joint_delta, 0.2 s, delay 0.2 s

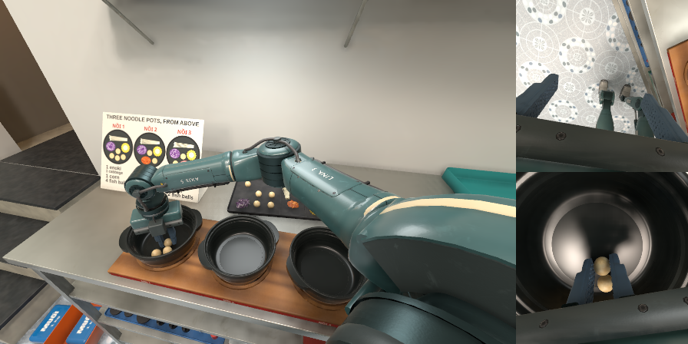R joints 81 18 -95 72 -97 79 75, 536 -77 43, 1 0 -100, -34 -94 -1, 21. L joints 105 47 -95 88 -80 96 -139, 507 259 242, 0 0 -100, 0 -100 0, 110. Torso joints 381. Base. Head -38 35. Camera 98 -54 527, 65 -51 -57, -62 -79 0

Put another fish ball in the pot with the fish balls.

R499501499502498497501532 B500500500
